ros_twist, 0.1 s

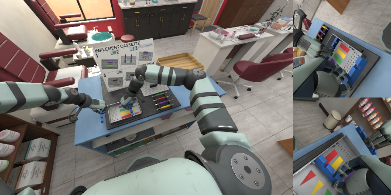R 469 0 47, 3 -17 -99, -9 98 -17, 7, tips 13 29 105, 20 49 106, 6 50 105, -8 36 47. L 455 166 85, 11 21 -97, -7 98 21, 8, tips 12 -30 105, 20 -50 105, 5 -50 105, -8 -36 47. Base. Camera 126 -19 595, 57 -16 -81, -26 -96 0

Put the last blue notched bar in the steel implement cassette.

right_twist: {linear: {x: -0.002, y: -0.005, z: -0.003}, angular: {x: 0.68, y: 0.10, z: 0.08}}
right_gripper: {position: 0.000}
right_thumb: {thumb_x: 0.000, thumb_y: 0.000, thumb_z: 0.000}
right_index: {index_x: 0.000, index_y: 0.000, index_z: 0.000}
right_middle: {middle_x: 0.000, middle_y: 0.000, middle_z: 0.000}
right_ring: {ring_x: 0.000, ring_y: 0.000, ring_z: 0.000}
left_twist: {linear: {x: 0.000, y: 0.000, z: 0.000}, angular: {x: 0.00, y: 0.00, z: 0.00}}
left_gripper: {position: 0.000}
left_thumb: {thumb_x: 0.000, thumb_y: 0.000, thumb_z: 0.000}
left_index: {index_x: 0.000, index_y: 0.000, index_z: 0.000}
left_middle: {middle_x: 0.000, middle_y: 0.000, middle_z: 0.000}
left_ring: {ring_x: 0.000, ring_y: 0.000, ring_z: 0.000}
cmd_vel: {linear: {x: 0.000, y: 0.000}, angular: {z: 0.00}}
